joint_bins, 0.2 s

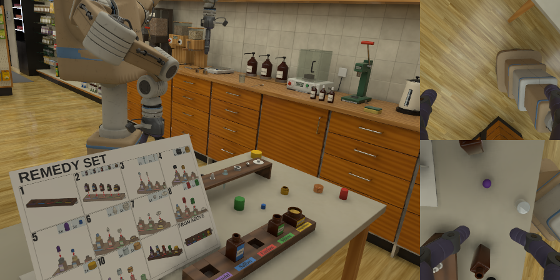R joints 71 65 -102 131 -72 -26 17, 224 -354 127, 1 -1 -100, -71 70 -1, 48, tips 0 -33 146, 0 32 147. L joints -26 146 34 115 -60 41 -113, 344 323 417, 0 0 -100, 0 -100 0, 126, tips 0 75 146, 0 -74 147. Torso joints 685. Base. Camera 410 -1315 547, -1 94 -33, 100 4 6

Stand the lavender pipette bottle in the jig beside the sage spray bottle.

117 155 130 123 145 130 158 98 128 128 128 128 128 128 127 129 128 127 128 128 127 255 128 128 128 128 128 128 128 128 128 128
